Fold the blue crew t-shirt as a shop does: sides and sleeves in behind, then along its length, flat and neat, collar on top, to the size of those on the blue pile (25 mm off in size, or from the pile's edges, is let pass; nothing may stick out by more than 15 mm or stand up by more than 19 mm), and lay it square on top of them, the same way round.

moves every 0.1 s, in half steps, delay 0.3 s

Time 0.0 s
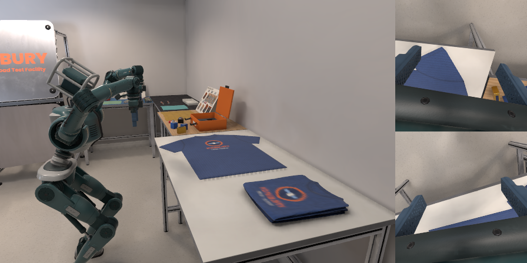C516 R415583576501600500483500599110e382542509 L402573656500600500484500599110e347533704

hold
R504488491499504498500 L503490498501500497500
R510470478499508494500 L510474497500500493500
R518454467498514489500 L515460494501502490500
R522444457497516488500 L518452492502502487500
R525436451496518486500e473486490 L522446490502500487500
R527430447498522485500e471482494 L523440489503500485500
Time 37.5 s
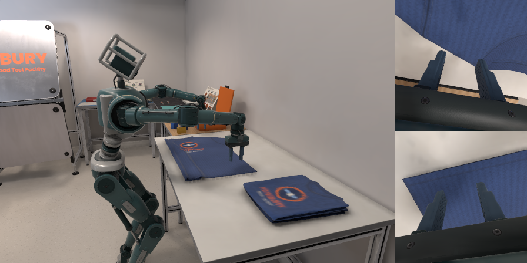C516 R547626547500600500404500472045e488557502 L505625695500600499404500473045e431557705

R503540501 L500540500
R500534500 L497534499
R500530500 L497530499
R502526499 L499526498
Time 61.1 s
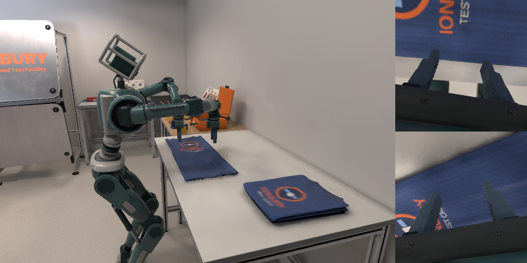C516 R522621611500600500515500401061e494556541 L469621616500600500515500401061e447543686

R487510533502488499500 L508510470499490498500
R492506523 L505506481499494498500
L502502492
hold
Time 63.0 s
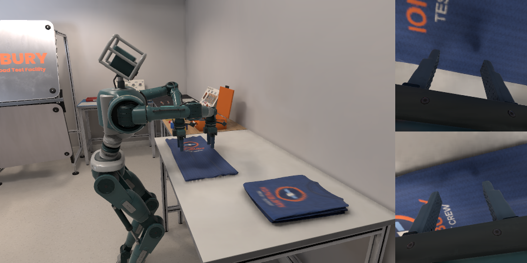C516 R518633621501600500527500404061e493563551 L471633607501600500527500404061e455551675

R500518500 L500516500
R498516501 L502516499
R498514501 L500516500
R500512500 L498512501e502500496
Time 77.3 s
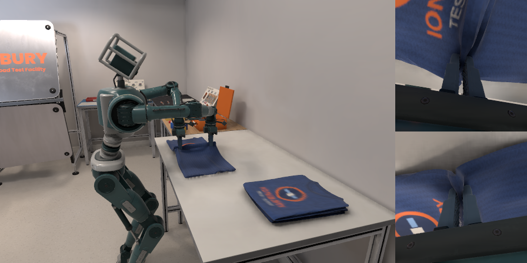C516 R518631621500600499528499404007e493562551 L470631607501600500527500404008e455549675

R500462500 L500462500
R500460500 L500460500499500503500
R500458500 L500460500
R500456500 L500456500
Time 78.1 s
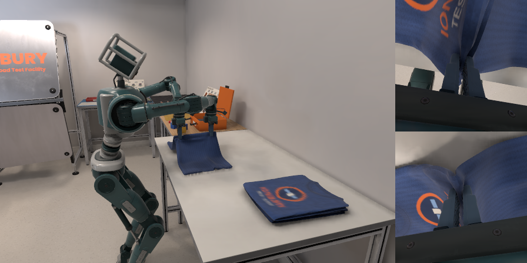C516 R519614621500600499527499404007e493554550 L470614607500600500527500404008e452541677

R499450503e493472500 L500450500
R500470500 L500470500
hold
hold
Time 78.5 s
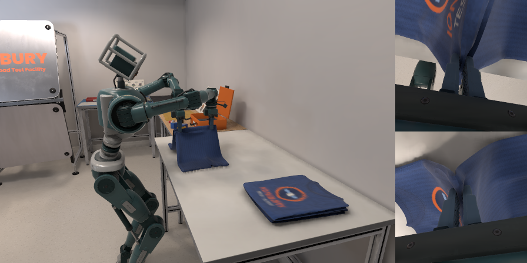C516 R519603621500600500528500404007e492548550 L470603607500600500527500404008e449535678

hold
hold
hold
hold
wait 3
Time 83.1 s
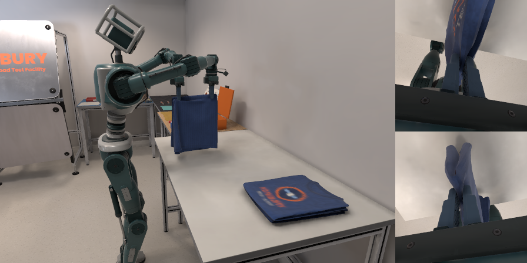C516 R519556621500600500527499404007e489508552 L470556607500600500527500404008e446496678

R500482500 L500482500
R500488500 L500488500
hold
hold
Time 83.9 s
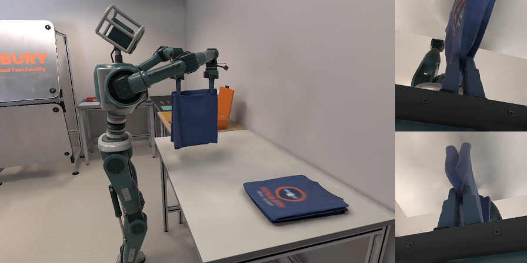C516 R519549621500600500527499404007e488505553 L470549607500600500528500404008e444493677

hold
R502498499502502499500 L499498503500504500500
R504498495502504499500 L500498504500506500500
R506498494503506501500 L501498506503506501500
R505498493503510501500 L502498508503508501500
R507496492503512501500 L502496511503512501500
R508496491503512501500 L503496512503512501500
R507496489503514501500 L504496514503514501500
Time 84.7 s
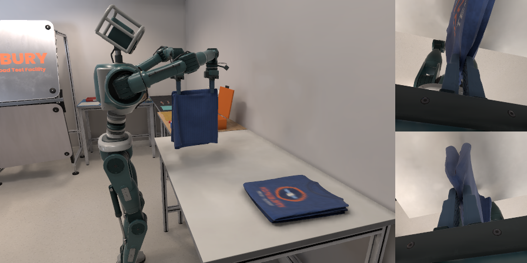C516 R519549620500600501524501403007e489505551 L470549608500600501523501403008e444494678

R508496486503516501500 L505496516503516501500
R508494486503518501500 L505496516504516500500
R508494486504518500500 L506494518504518500500
R510494485504520500500 L507494519504520500500
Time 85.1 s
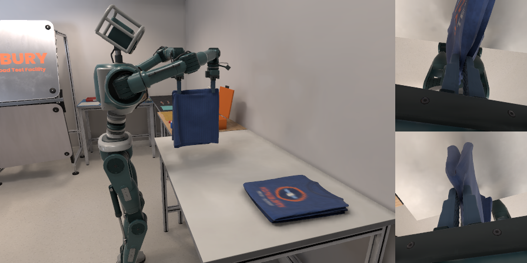C516 R521548618500600503516503401007e489505549 L471548610500600503515503401008e444494679

R509494483504520500500 L509494520505520501500
R509494483504522500500 L509494520505520501500
R508494482504522500500 L510494522504522500500
R508494482504524500500 L511494523504524500500
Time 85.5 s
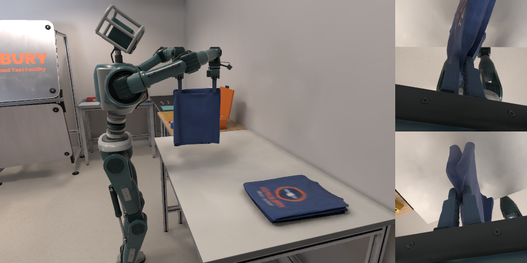C516 R523547614500600506500506400007e490505544 L472547615501600506499506400008e443495681

R506494483504524500500 L511494523506524499500
R505494481504524500500 L513494522506524499500
R502494480506526499500 L514494524506526499500
R502494480506526499500 L517494525506526499500
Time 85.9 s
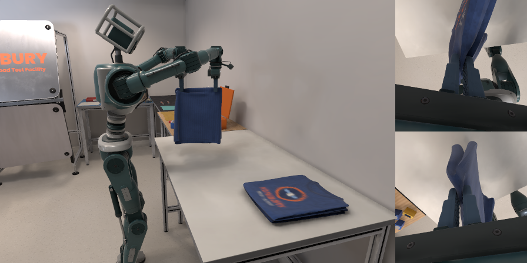C516 R524546611502600509485509402007e490504539 L474546619501600509485509402008e443496682

R502492480505526497500 L519494524505526497500
R503492482505526497500 L520492523505526497500
R502494483503526498500 L520492523505526497500
R501494481503526498500 L521494525505526497500
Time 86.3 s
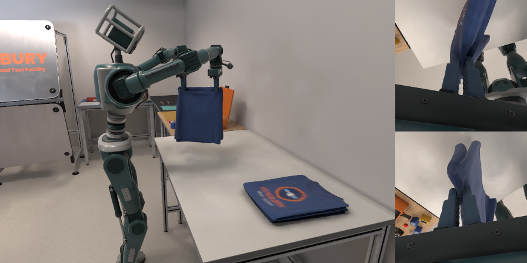C516 R525544606505599513465514407007e490503531 L478544625505599513464514408008e442497685

R499492482505526497500 L523494524505526497500
R497492483505528497500 L524492521505526497500
R495494484505528497500 L523492519505526497500
R495494484505526497500 L524494521505526497500
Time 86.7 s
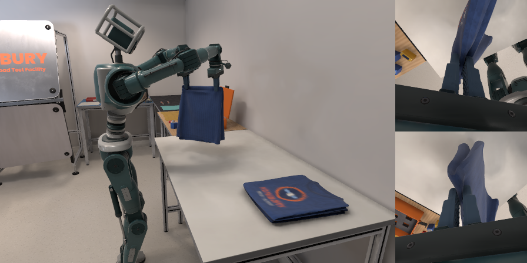C516 R526543602510598515448518417007e489502525 L483543630511598515447519417008e441498687

R495492484503524498500 L525494520505526497500
R495494487502524496500 L524494518504524495500
R495494487502524496500 L524494518504524495500
R493494488502524496500 L525494515504524495500
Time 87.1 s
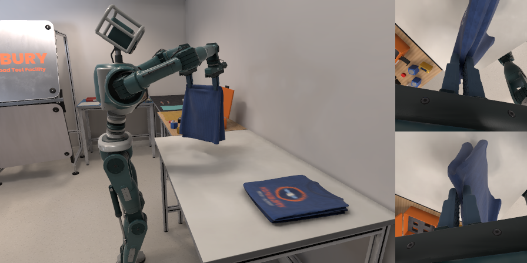C516 R525542599515597517435523428007e488500521 L488542634515597516434522428008e440499688

R494494490502524496500e490484487 L525494515504522495500
R494494490502522496500 L524494514502520496500
R493494492502522496500 L523494512502520496500
R493496492502520496500 L522494510502520496500
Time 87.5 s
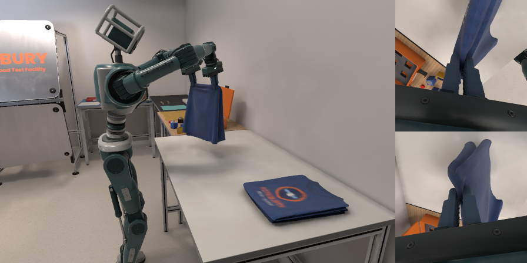C516 R524540597521597516424526441007e487499518 L493540637521596516423526442008e439500690

R493494492502518496500 L522494510502520496500
R494494494501518497500 L519496510502518496500
R494496497501516497500 L519496510502516496500
R494496497501514497500 L518496508502514496500
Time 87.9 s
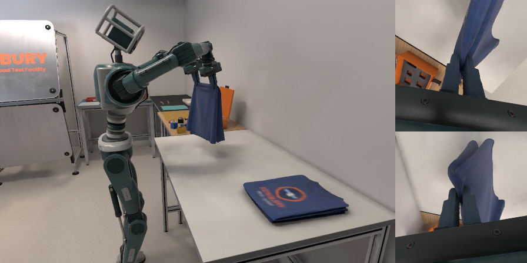C516 R522539595527595514415530456007e485496515 L499539640527595513415530456008e439501691

R495496496501514497500 L516496507501512497500
R495496496501512497500 L513498506501512497500
R495498496501510497500 L512498505501510497500
R496498498499508498500 L509498504502508499500
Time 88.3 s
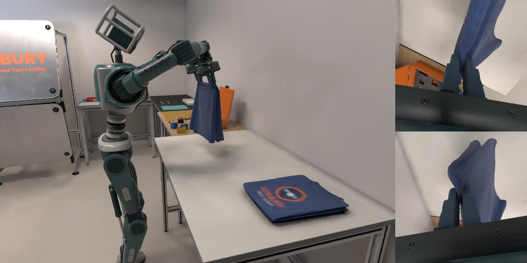C516 R521538594530595512412532465007e484494515 L503538642530595511412532466008e439502692

R497498499499508498500 L508498502502506499500
L504498502
R499500498
hold
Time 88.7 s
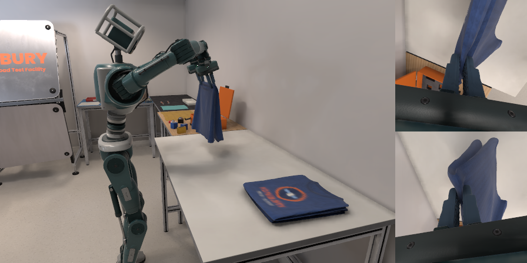C516 R520538594533594510410534473007e483493516 L506538642532594509410534474008e439503692

hold
hold
hold
hold
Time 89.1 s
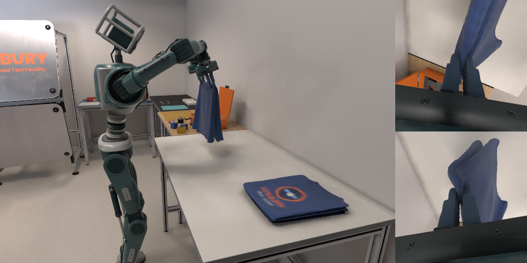C516 R520538594533594509410534474007e483493516 L506538643533594509410534474008e439503692

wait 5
B500499500
B500497500
B500494500
B501490500
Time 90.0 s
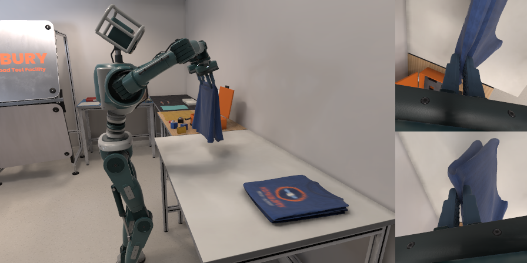C516 R520538594533594509410534474007e483493516 L506538643533594509410534474008e439503692

B501487500
B502484500
B502482500
B502479500
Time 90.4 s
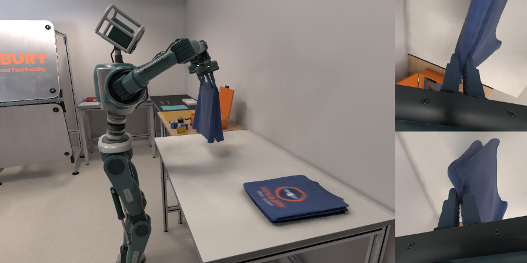C516 R520538591533594509410534474007e484493513 L507538640533594509410534474008e440503690

B502477501
B503474501
B503472500
B503470500
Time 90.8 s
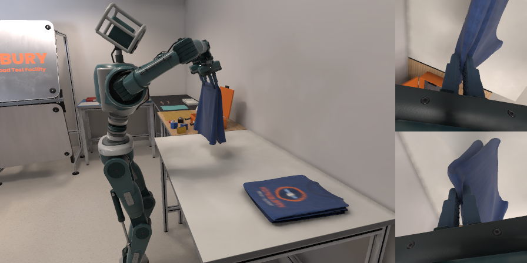C516 R524538583533594509410534474007e488493504 L510538632533594509410534474008e443503680

B503468500
B503467501
B503465501
B504464500
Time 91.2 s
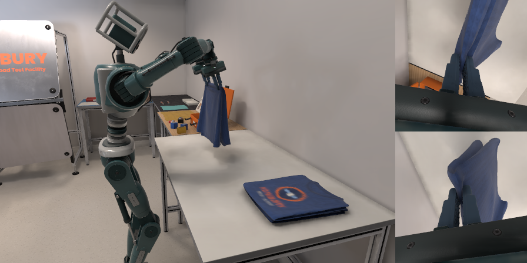C516 R528538573533594509410534474007e492493495 L514538622533594509410534474008e447503671

B504462500
B504462500
B504461501
B504461501
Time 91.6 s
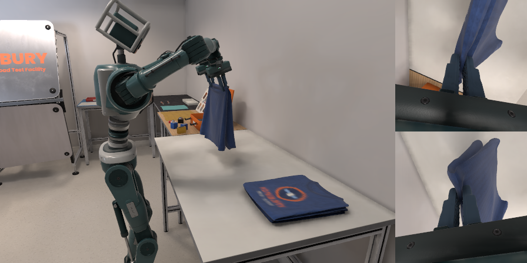C516 R534538557533594509410534474007e499493477 L520538606533594509410534474008e454503653

B504460501
B504460500
B504461500
B504461500
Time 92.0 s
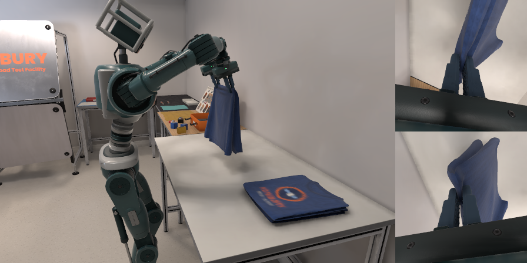C516 R540538544533594509410534474007e504493465 L526538593533594509410534474008e459503642

B503462501
B503463501
B504464500
B504465500
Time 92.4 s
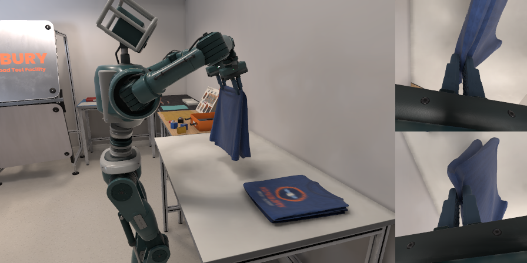C516 R547538528533594509410534474007e511493449 L533538577533594509410534474008e465503626

B503467500
B503469501
B503471501
B503473500
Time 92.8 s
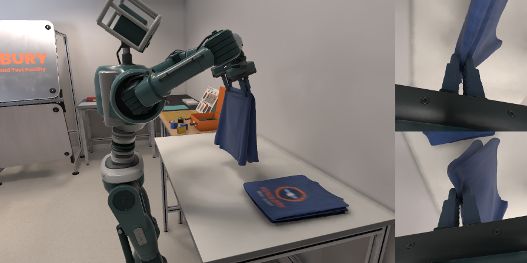C516 R553538513533594509410534473007e517493435 L539538562533594509410534474008e471503611

B502475500
B502477500
B502480500
B502483500
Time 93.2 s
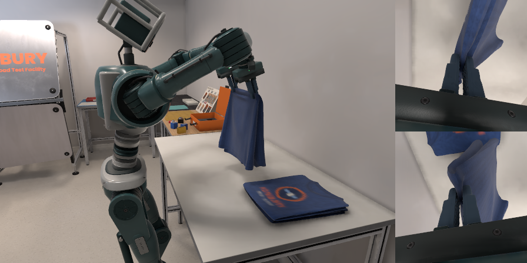C516 R557538501533594509410534473007e522493423 L543538550533594509410534473008e476503599

B502486501
B501488501
B501491500
B500494500
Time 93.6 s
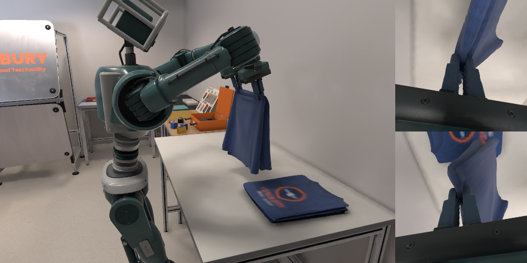C516 R561538492533594509410534473007e526493413 L547538541533594509410534473008e480503589

hold
hold
B501499500
B501498500
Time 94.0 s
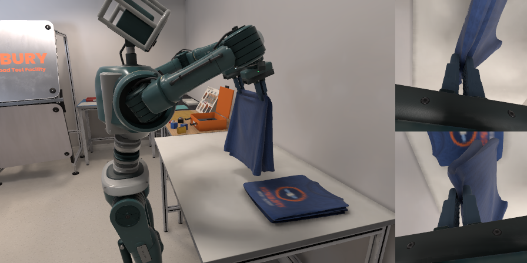C516 R562538489533594509410534473007e527493411 L548538538533594509410534473008e481503587

L502500499 B500497500
B500496500
B500495500
B501494500
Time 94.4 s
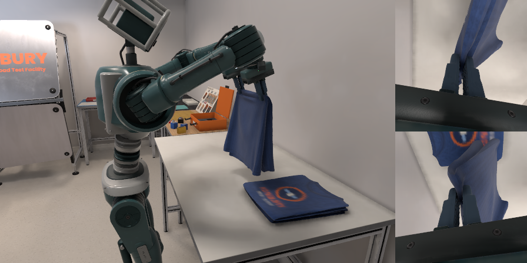C516 R563538489533594509410534473007e527493411 L548538538533594509410534473008e481503587

B501493500
B501493500
B501492500
B501492500
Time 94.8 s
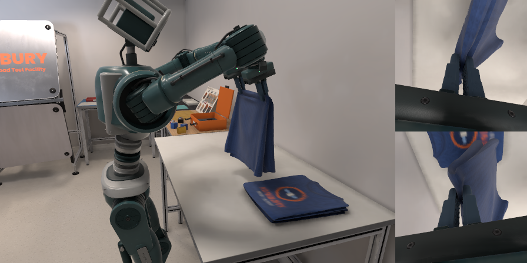C516 R563538487533594509410534473007e528493409 L549538536533594509410534473008e482503585

B501491500
B500491500
B501490500
B501490500
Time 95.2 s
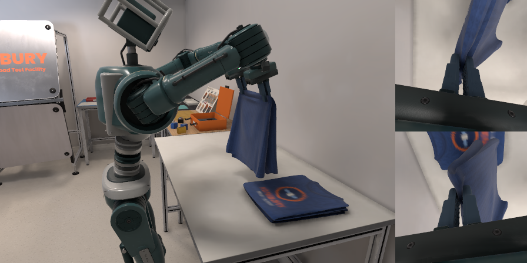C516 R565538484533594509410534473007e529493406 L551538533533594509410534473008e483503582

B501490500
B501489500
B501489500
B501489500
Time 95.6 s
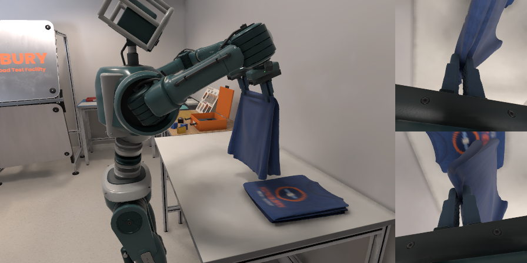C516 R566538480533594509410534473007e531493402 L552538529533594509410534473008e485503578

B501490500
B501490500
B501490500
B501490500
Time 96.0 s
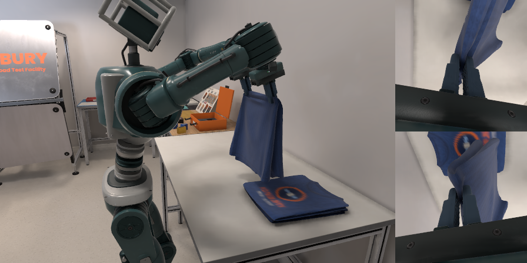C516 R568538475533594509410534473007e533493396 L554538524533594509410534473008e487503572

B501490500
B501490501
B501491501
B501492500
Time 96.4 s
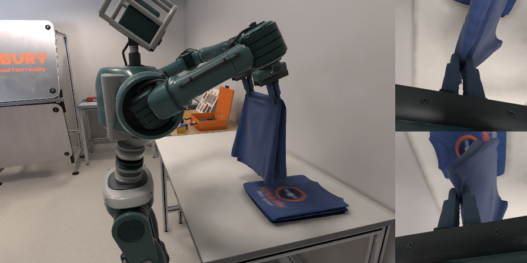C516 R570538472533594509410534473007e534493393 L556538520533594509410534473008e488503569

B501493500
B501494500
B500494500
B500495500
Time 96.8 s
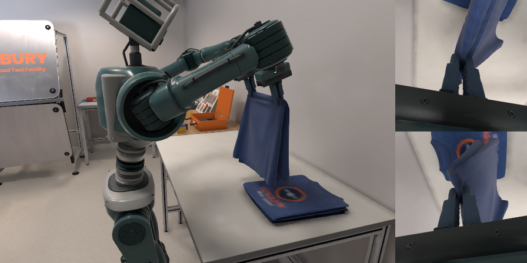C516 R571538468533594509410534473007e536493390 L557538517533594509410534473008e489503566

B500496500
B501497500
B500498500
B500498500
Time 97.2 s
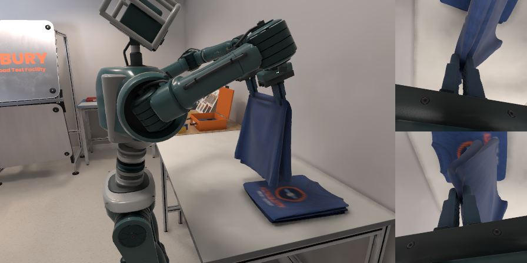C516 R572538465533594510410534473007e537493387 L558538514533594509410534473008e490503563

hold
hold
hold
hold
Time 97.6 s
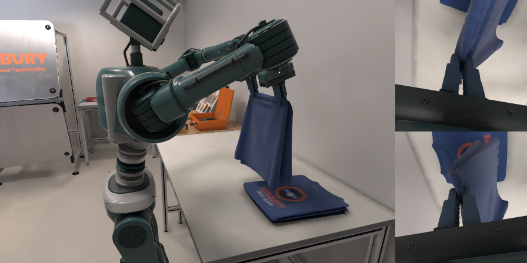C516 R573538465533594509410534473007e537493386 L558538514533594509410534473008e491503562

hold
hold
R500500500 L500500500
hold
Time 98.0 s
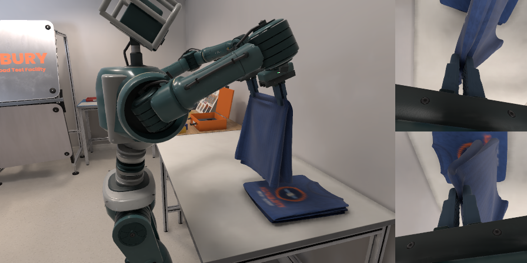C516 R573538465533594509410534473007e537493386 L558538513533594509410534473008e491503562

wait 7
R500500500 L500500500
hold
hold
hold
hold
hold
R503500498 L503500501
R509500495501502497500 L507500500502500496500
R516500495502502496500 L515500498503502494500
R520500495503500494500 L521500497503502494500
R526500494502500492500 L527500498503500494500
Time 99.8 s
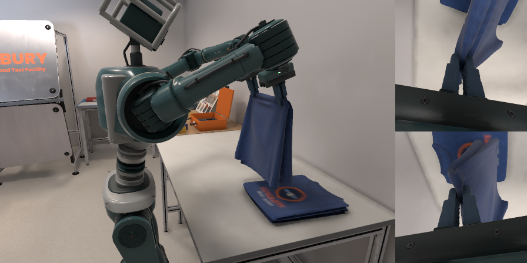C516 R573538465533594509410535473007e537493386 L559538513533594510410534473008e491503562

R530500492504502491500 L530502496502500492500
R534500492503502489500 L534502494503500489500
R537502492503502489500 L538502494505502488500
R542502492504502486500 L541500495506502487500
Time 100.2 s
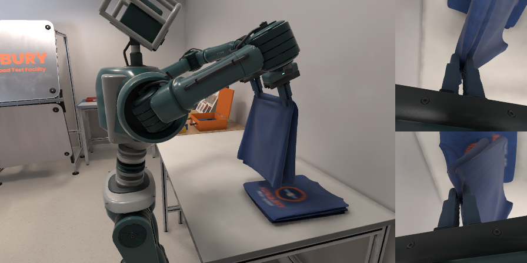C516 R578538464538592511412539474007e537494385 L564538513538592511412539474008e492503560

R545502490504500486500 L543500494505500485500
R545500490504500486500 L544500493504500486500
R545500490505502485500 L547502493504502486500
R545502490505502485500 L547502493505502485500
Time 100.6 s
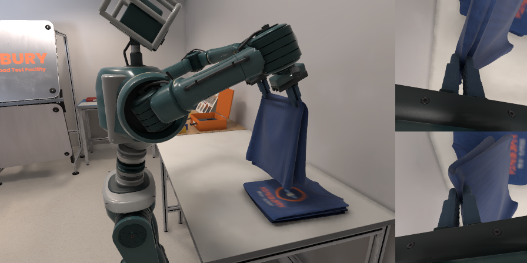C516 R587538462547587513416548476007e538496383 L573538511547587514416549476008e496504556

R547502489503502485500 L546502492505500485500
R545500490503502485500 L546500492505500485500
R543500491504500486500 L545500494505500485500
R543502491504500486500 L541500495504500486500
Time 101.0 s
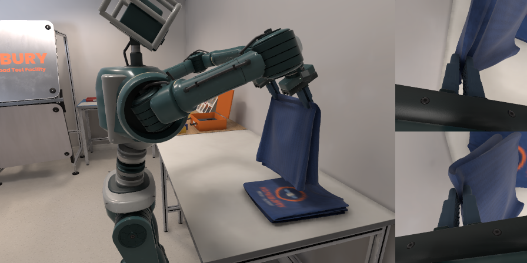C516 R596539460554583516420556478007e538498382 L582539509554583515420556478008e499505553

R541502490504502486500e500504496 L538500494504502486500
R537500492505502488500 L536500495504502486500
R533498493503500489500 L533500497503500489500
R528498493501500490500 L528500496504500491500
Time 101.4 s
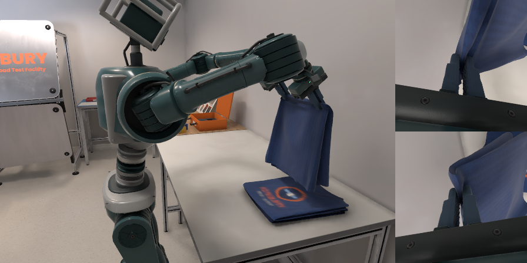C516 R606539458563576517427565480007e539500381 L592539507563576517427565480008e503506548

R524500493502502492500 L524500498502500492500
R518500494503502494500 L518500499503500494500
R512500497501500495500 L512500500502500496500
R508500498 L506498499501500497500
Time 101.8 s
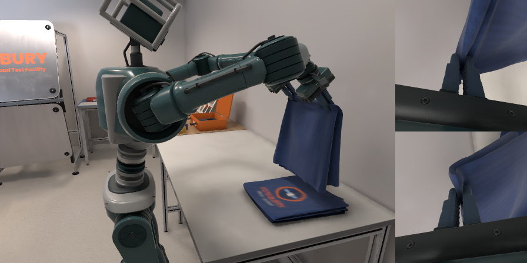C516 R612539457568571518431570481007e540501380 L599539506568571518431570481008e505508545

L503498501
hold
hold
hold
